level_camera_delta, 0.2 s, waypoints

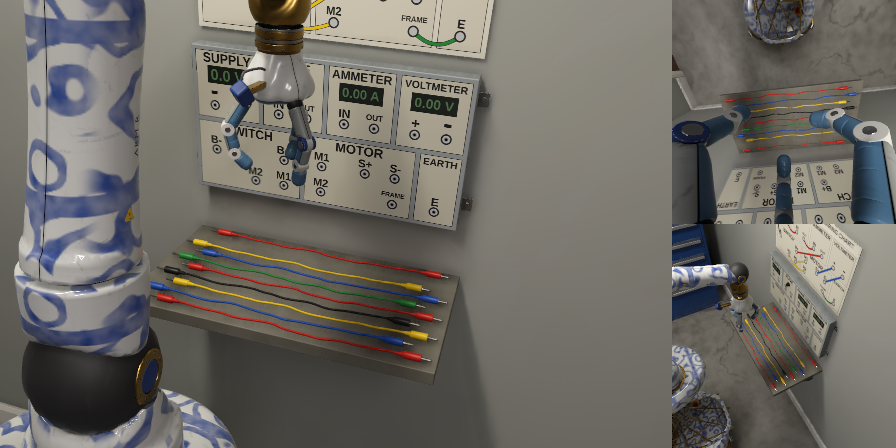R -62 331 791, -1 100 0, -60 0 80, 71, tips 0 -50 147, 35 20 143, -35 20 143. Base. Camera 1456, 2 47 88, 100 -5 0

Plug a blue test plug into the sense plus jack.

R543539507500517499481t500510495i490494490m510494490
